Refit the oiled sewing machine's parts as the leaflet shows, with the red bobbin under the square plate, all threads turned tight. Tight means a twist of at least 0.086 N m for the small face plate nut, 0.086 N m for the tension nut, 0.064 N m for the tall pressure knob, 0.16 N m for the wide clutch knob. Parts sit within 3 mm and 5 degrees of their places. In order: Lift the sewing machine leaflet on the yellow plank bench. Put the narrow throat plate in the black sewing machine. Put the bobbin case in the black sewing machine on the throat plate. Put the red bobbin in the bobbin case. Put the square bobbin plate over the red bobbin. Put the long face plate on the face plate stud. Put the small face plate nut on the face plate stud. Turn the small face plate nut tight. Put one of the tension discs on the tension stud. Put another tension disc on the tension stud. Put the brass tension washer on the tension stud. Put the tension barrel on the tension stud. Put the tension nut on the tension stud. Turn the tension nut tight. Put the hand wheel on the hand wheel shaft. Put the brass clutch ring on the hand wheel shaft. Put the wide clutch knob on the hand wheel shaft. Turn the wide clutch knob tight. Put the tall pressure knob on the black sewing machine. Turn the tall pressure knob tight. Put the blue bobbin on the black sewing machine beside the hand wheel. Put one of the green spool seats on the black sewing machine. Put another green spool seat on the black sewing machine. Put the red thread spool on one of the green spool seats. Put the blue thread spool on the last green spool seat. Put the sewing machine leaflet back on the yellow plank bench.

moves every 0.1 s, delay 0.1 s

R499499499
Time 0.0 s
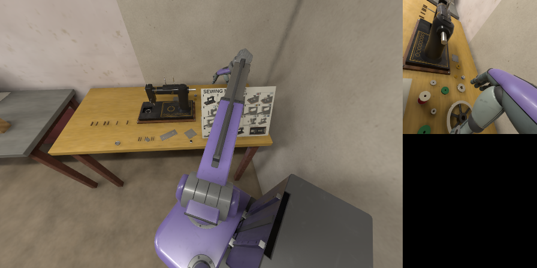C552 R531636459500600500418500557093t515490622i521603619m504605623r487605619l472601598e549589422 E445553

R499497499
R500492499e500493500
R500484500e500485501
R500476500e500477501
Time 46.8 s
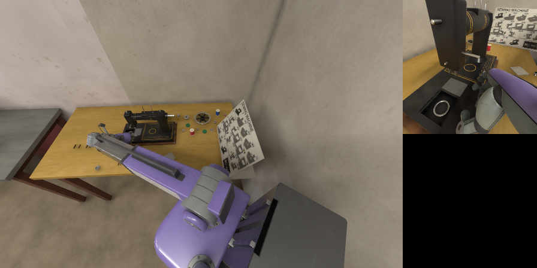C553 R373704393487584552598503521026t516516607i516580606m506536587r492532579l482532570e376656350 E445553

R481498473493487495500
R490499487496493498500
R497499495498497499500
hold
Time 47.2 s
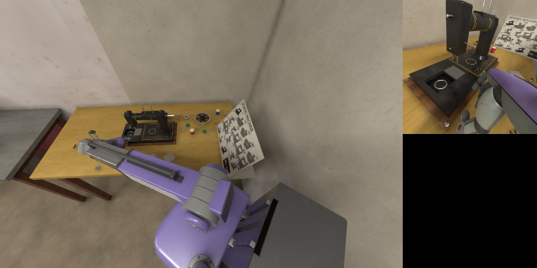C553 R367704384485589543594499535026t516516607i516580606m506536587r492532579l482532570e372655340 E445553

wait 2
Ri500501502m500501501
Rt501496506i501507508m499506511
Rt502487512i502516513m498522527
Rt500480513i506520510m499552533
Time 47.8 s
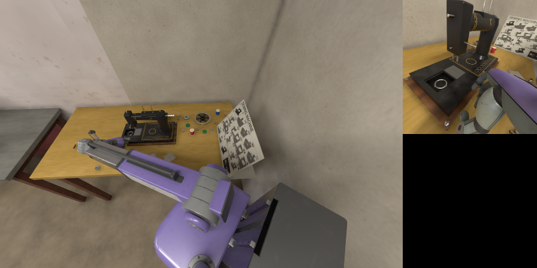C553 R367704383485589542593499536033t517514611i516585612m505540594r492532579l482532570e372654340 E445553

Rt497480508i506512505m501559523
Rt500488503i505504501
Rt501493501i503503499m502522500
Rt501497500
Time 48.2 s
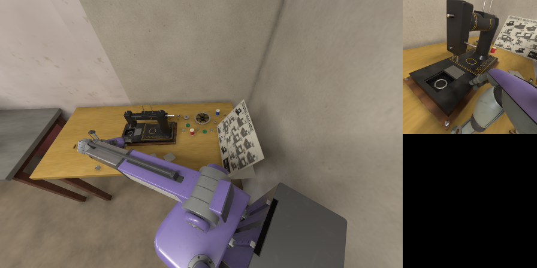C553 R367703383485589542593499536093t516492622i523600620m506600624r492532579l482532570e372654340 E445553

Rt498498500m500503499
R500499499499499500500t498505500i500496502m500496500
R498498496499498499500t499509500i500492502m500492500
R495496492498496498500t500511500i500490503m500490500
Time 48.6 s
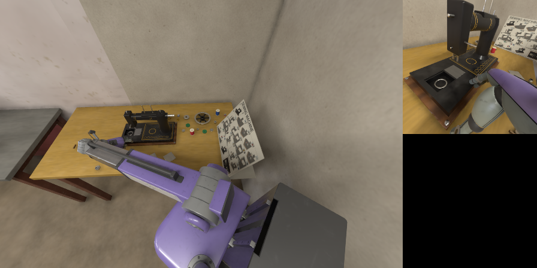C553 R366704383485590542593499536093t515493622i524600620m506602623r492532579l482532570e372654340 E445553

R491495489497494497500t500511500i500491502m500490500
R488495485495491496500t500511500i500493502m500489500
R485496482495489495500t500511500i500492501m500489500
R482496479494488494500t500509500i500491501m500489500
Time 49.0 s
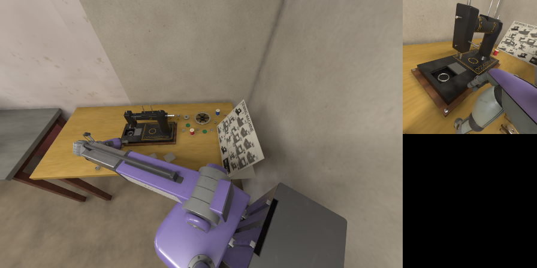C553 R362702378485592536589496545067t515507622i524589623m506589623r492532579l482532570e370653336 E445553

R480497476493487494500t500506500i500489500m500489500
R479498476492486494500t499505500i500491500m500495500
R478499475492486494500t499505500i500494500m500495500
R478499475492486494500t500506500i500499500
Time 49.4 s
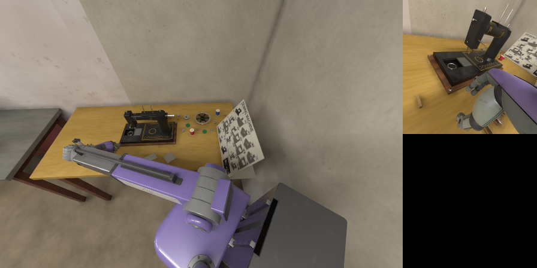C553 R354702368488596525579494561047t515516622i524577623m506578623r492532579l482532570e365651329 E445553

R478500475492485494500t500500499i500498500m500497500
R478500475492485495500t500500499
R478500475493485495500t500501500
R478499476493486495500t501500500i500498499m500499499
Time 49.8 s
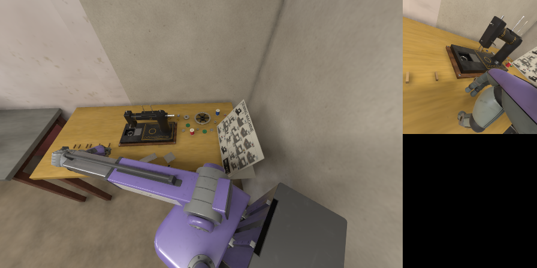C553 R345702358493599513565495576041t515518622i524575623m506575623r492532579l482532570e358649322 E445553

R479500477493486495500t500502501i500500499m500500499
R481502479493488496500t500502500i500501500
R485505482494489497500m500501500
R489509487496492498500
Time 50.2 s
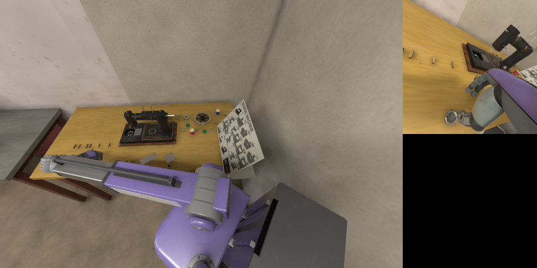C553 R337703348498600503550498587039t515520622i524575623m506574622r492532579l482532570e352648316 E445553

R494512493498495499500
R498513497
R501511500
R501507500
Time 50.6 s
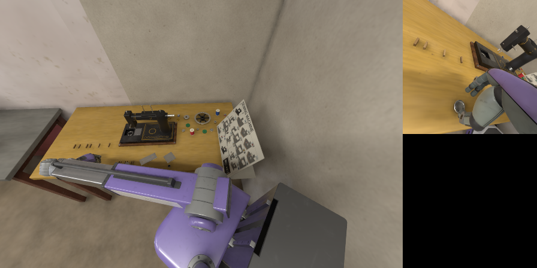C552 R338705348500600500545499589039t515521622i524575623m506575622r492532579l482532570e353649317 E445553

hold
R501500500
hold
hold
R502505500
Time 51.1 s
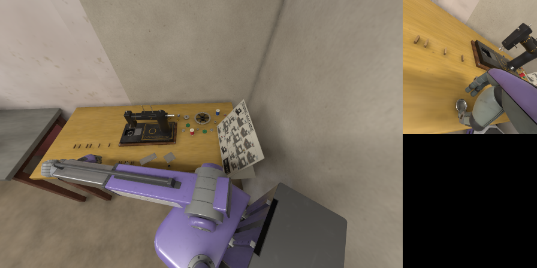C553 R334710345500600500545500590039t515521622i524575623m506575622r492532579l482532570e350654314 E445553

R502511500499500500500
R501513500
R501511500
R501506500
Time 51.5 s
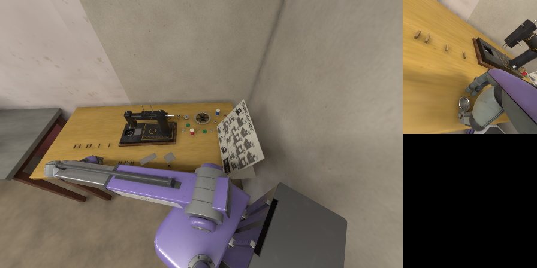C553 R335714345500600500545500590039t515521622i524575623m506575622r492532579l482532570e350657314 E445553

hold
hold
Rt500501501i500497500m500499501
Rt500504501i500494500m500496501
Rt500504500i500493500
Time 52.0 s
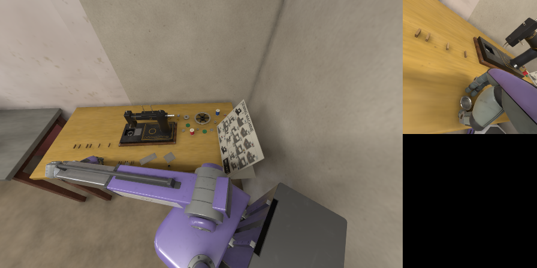C553 R334715345500600499545501589038t515521622i524573623m506575623r492532579l482532570e350658314 E445553

Rt500506500i500493500m500494500
Ri500494500m500494500
Rt500506499i500493499m500494499
Rt500506499i500496499m500494499
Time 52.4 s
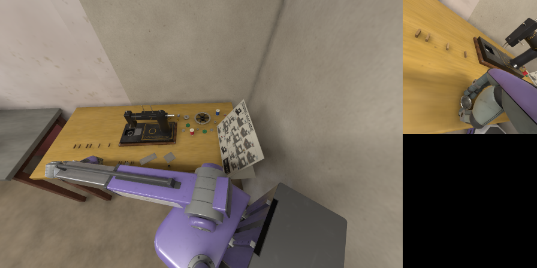C553 R334715345500600499545501590027t515524623i524565623m506568623r492532579l482532570e349658314 E445553

Rt500501500i500499500m500494500
Rm500498500
Rt500506498i499497499m500500499r500499498l500500499
Rt500508498m500500499r500499496l501499497
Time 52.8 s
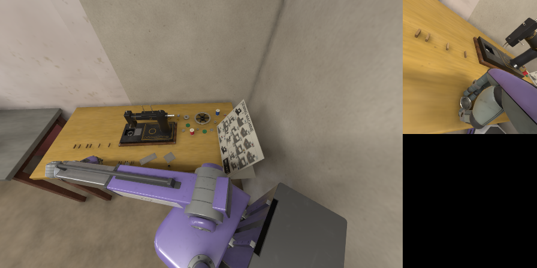C553 R334715345500600499545501590025t515524623i524564623m506564623r492532579l482532570e350658314 E445553

R501499501t500509498i499496499m500498499l501499496
R502496501r500499496l501499496
R502493501r500499496l501499497
R501490500
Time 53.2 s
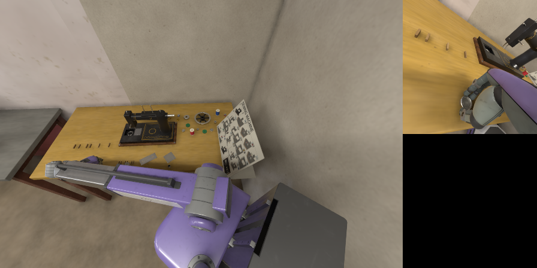C552 R338711348500600499545501589024t515526622i524564623m506565623r492530574l483531565e353655317 E445553

R501488500t501506499m500497499r500499496l500500498
R501486500
R501487500
R501490500i500497500l501500501
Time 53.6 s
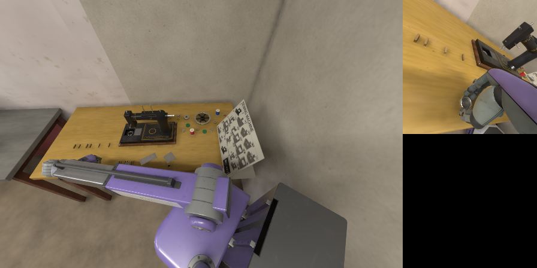C552 R338707348500600500545500589024t515525622i524564623m506565623r492529571l483531563e353651317 E445553

hold
hold
hold
R503488501
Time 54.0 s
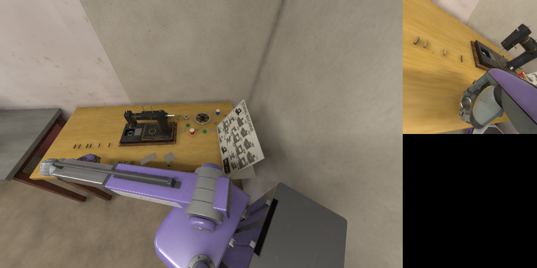C553 R335708345500600500545500590024t515525622i524564623m506565623r492529571l483531563e350652314 E445553

R507478504500503501500
R525477513500513502500
R543485523499524503500
R556492531498531504500
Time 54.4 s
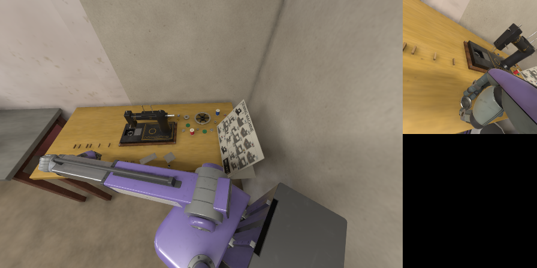C552 R344699351498600500555501584024t515525622i524564623m506565623r492529571l483531563e355644319 E445553

R560495533498533504500
R561496533498533504500
R558497531498531503500t502507498i499496499m500496499r500500498
R547498525498526502500
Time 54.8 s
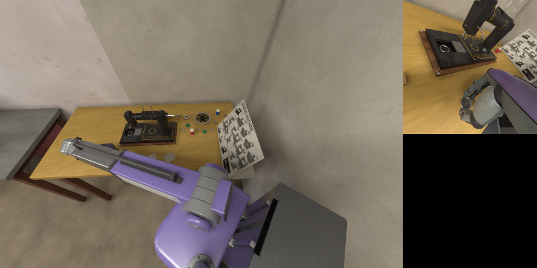C553 R362700361492600499584508553024t515525622i524564623m506565623r492529571l483531563e367644332 E445553

R533499518498518501500l501500500
R518499509499510500500
R508499504500504500500
Rt500506499m499497499
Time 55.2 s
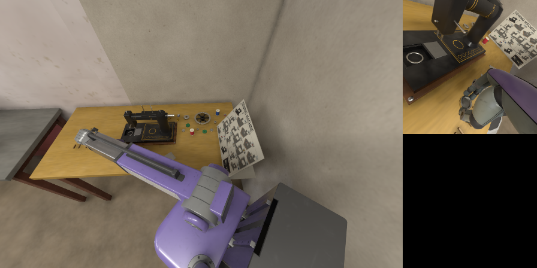C553 R374700367490599499594510534024t516525622i524564623m507565623r492529570l483531562e376643344 E445553

R501499500
hold
B502501500
B508504500
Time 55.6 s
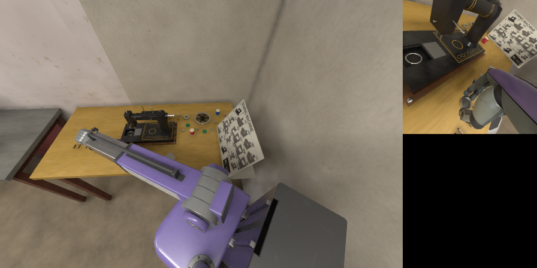C553 R374700367490599499594510533024t515525622i524564623m506564623r492529570l483531562e376643344 E445553

B517508500
B527513500
B535517500
B542520501
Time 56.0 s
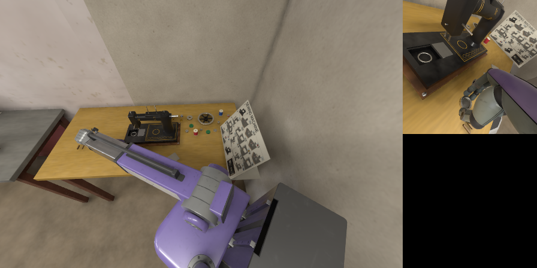C553 R373698367490599499594510532024t515525622i524564623m506564623r492529570l483531562e377641343 E445553

B549523501
B554526500
B558528500
B562529500
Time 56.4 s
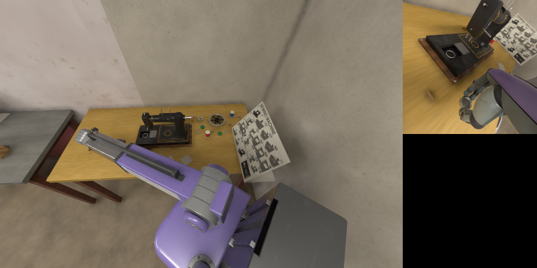C553 R372699367490599500594510532024t515525622i524564623m506564623r492529570l483531562e378642343 E445553

B563530501
B562530501
B560529500
B558528500
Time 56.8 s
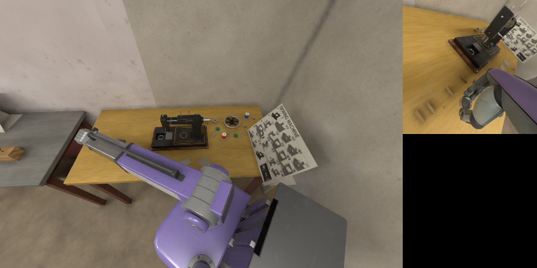C553 R369696366490599499594510533024t515525622i524564623m506564623r492529570l483531562e375639343 E445553

B553525500
B547522500
B542520500
B534516501
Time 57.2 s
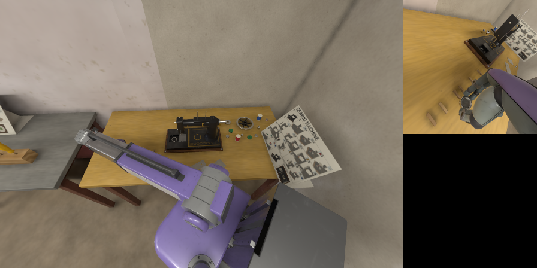C553 R372698368490599500594510532024t515525622i524564623m506564623r492529570l483531562e377641345 E445553

B525512501
B515507500
B506503500
hold
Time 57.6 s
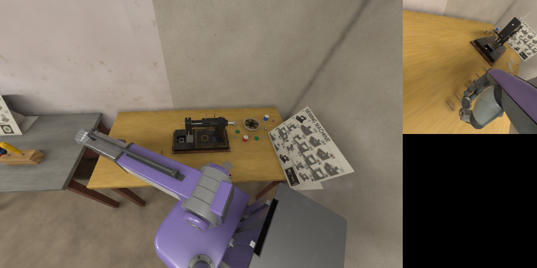C553 R379698369490599500594510532024t515525622i524564623m506564623r492529570l483531562e382641346 E445553

hold
hold
hold
R511499503500504500500t499506499i500497500r499500499l500501501
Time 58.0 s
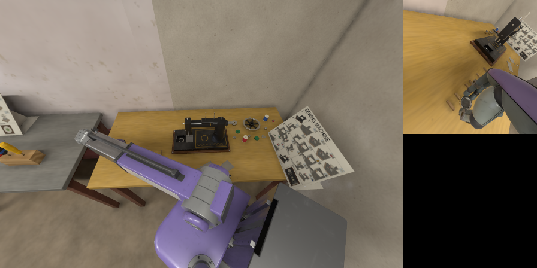C553 R379698369490599500594510532024t515525622i524564623m506564623r492529570l483531562e381641346 E445553

R523499507500508500500
R539500513500514500500
R549500516501518501500
R558500519501521500500
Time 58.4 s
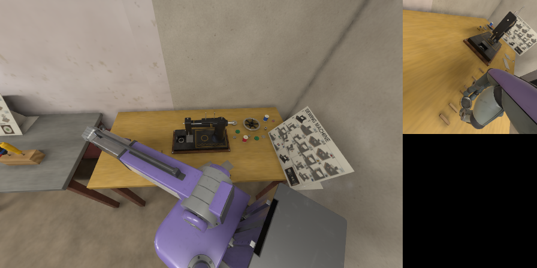C553 R389698373490599501598510519024t514525622i524563623m506564623r491529570l483531563e387641350 E445553

R561500520501522500500t502507499r500500499
R563500522501524500500
R564500521501524500500
R564501520501523500500
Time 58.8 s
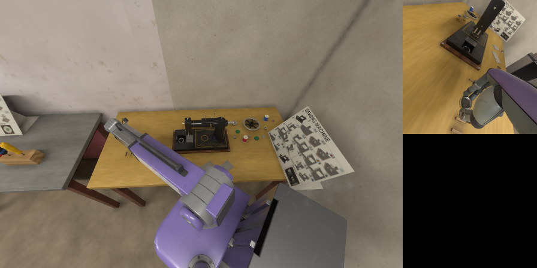C553 R412699381490599506599511489024t515525623i524563623m506564623r492529571l483531563e407641360 E445553

R563501519501523500500
R562500520500523499500
R562498522498524498500
R561496524496523498500
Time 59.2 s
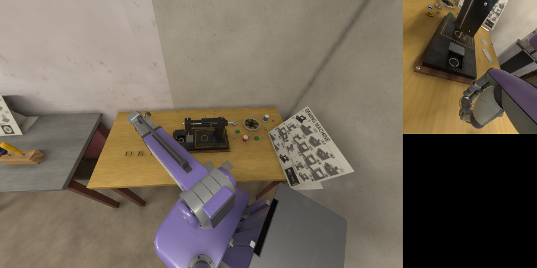C553 R437699389492599509590511458024t515525623i524563623m506564623r492529571l483531563e428641372 E445553

R560494524494523497500
R555495520493521497500
R547499514493518497500t501507498i499497499r500500498l501500500
R533507506493512497500
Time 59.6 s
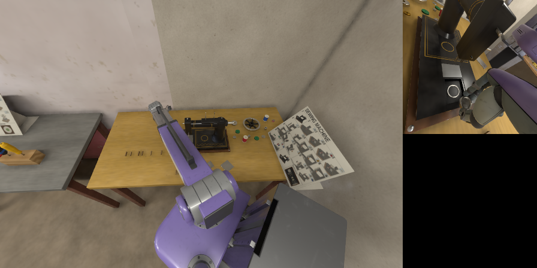C553 R460697397496600502573504432024t515525623i524564623m506564623r492529571l483531563e448641388 E445553

R519513499494506497500
R508510496
hold
R500500499500500499500
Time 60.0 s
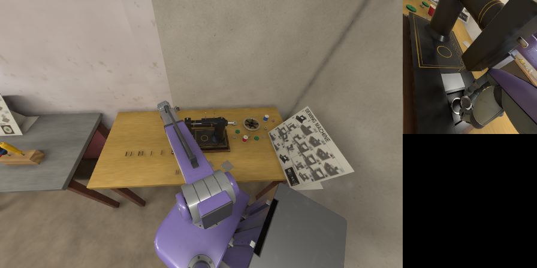C553 R467701396499600496568498426024t515525622i524564623m506564623r492530570l483531562e456646394 E445553

hold
hold
R501507500
R501514500
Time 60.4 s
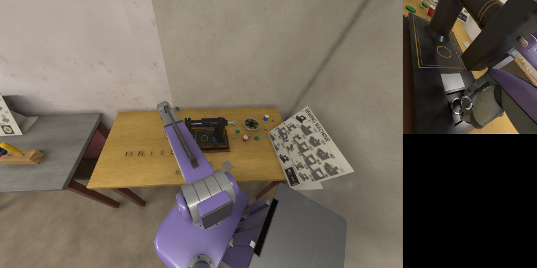C553 R467701396500600496567497426024t515525622i524564623m506564623r492530570l483531562e456646394 E445553

R501517500501500500500
R501514500
R501508499
hold
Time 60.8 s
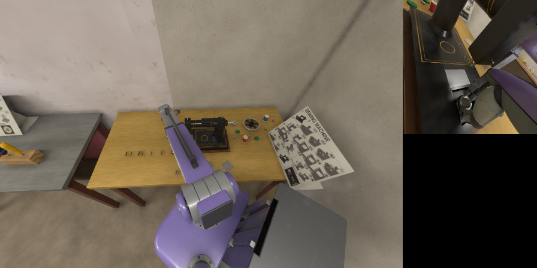C553 R468708397500600496568497426024t515525623i524563623m506563622r492530570l483531562e456651394 E445553

hold
Rt501506499i499498500m501500500r500500499
Rt500502500i500499500m501500500
Rt500499500i500501500m500501500r499500500l499500500
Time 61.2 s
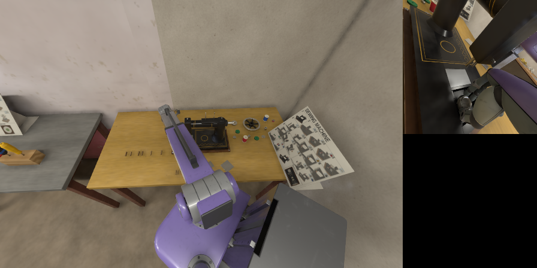C553 R468708397500600496568497426024t515524623i524563623m506562622r492530570l483531562e456652395 E445553

Rr499500500l499500500
Rt500499500i500501500m499502501r501500500l501500500
R500498500i500502500m499503501r501500500l501500500
Rt500497500i500503500m500505501
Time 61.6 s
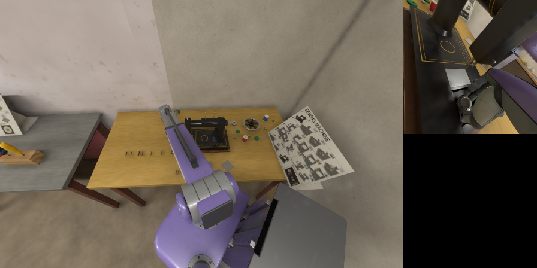C553 R468708397500600496568497426025t515523623i524565623m506562622r492530570l482531562e456652394 E445553

Rt501496500m500506501
hold
Rt501496500m500506501
Rt501495500m500507501
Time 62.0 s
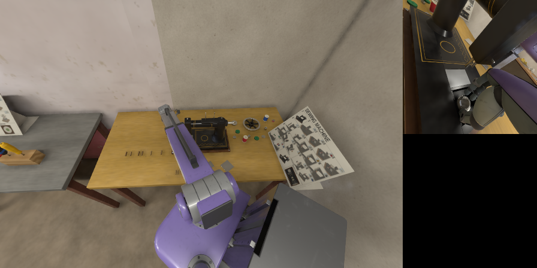C553 R468707397500600497568497426028t514523622i524567623m506563621r492530570l483531562e456651394 E445553

R500494499
R499484499m499508502
R494476508501496498500t502495500
R487476524503488495500t501500500i500502500m500503501r499500502l500500502
R489479542503480495500t500505500m501500500r499501503l500500504
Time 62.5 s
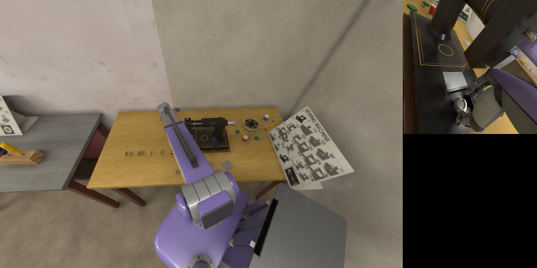C553 R467702397501600497569497427036t515518622i524567623m505571623r492530570l483531562e455647395 E445553

R502482553500476496500t499506500i500502500m501499500r500500504l500500505
R522484555497476498500r500501503l500500505
R541486548495478500500i500501500r500501503
R555486538495481502500t500501500r500501503l500501502
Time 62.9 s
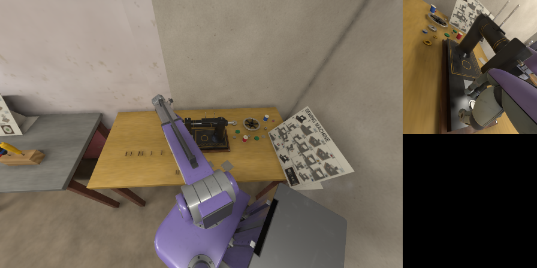C553 R467695416506600498587494450032t515523622i524570623m506571623r492530575l482531567e449642406 E445553

R563487529496482504500t500501500l500501502
R566488520497484504500l500501502
R569488514499485504500l500501502
R570488510500485503500
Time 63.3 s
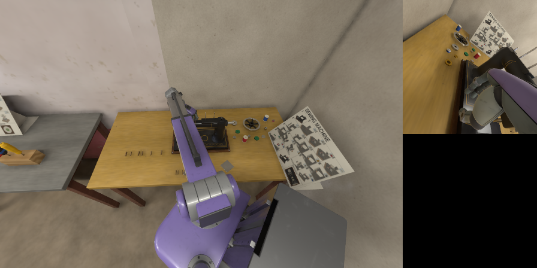C553 R490690429503600492596495473031t515524622i524570623m506570623r492531578l482532569e468637412 E445553

R571489506501485503500
R570491503502486503500
R570492501503486503500
R571493500503486503500
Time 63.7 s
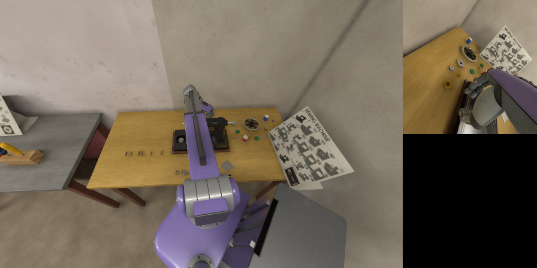C553 R516686432499600492600501493031t515524622i524570623m506570623r492531578l482532570e492632409 E445553

R571494499503486503500
R571496499504487502500
R571497499504487502500
R570499499504487501500
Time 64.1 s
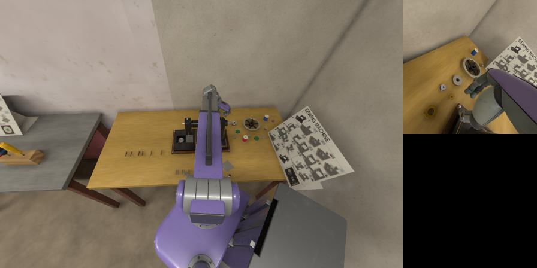C553 R543684432495600495599506511031t515524622i524570623m506570623r492531578l482532570e517629403 E445553

R570500500504487501500
R570501501504487500500
R570502502504488499500
R570504504504488498500
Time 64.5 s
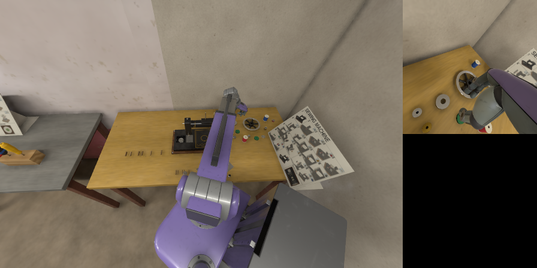C553 R569683434493600499595507529031t515524622i524570623m506570623r492531578l482532570e540629399 E445553

R569506506504488498500
R568509509503488498500
R567512511502488497500
R566514513501489497500
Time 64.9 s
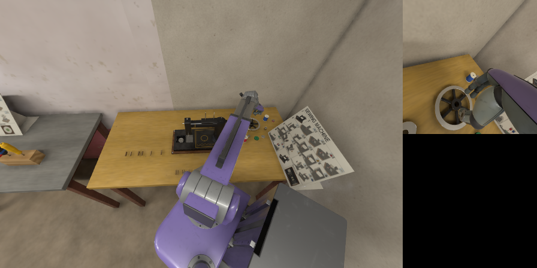C553 R596686437494600502589504545031t515524622i524570623m506570623r492531578l482532570e564631398 E445553

R565517514501489497500
R565519514501490497500
R564522514501490496500
R559524513501491496500
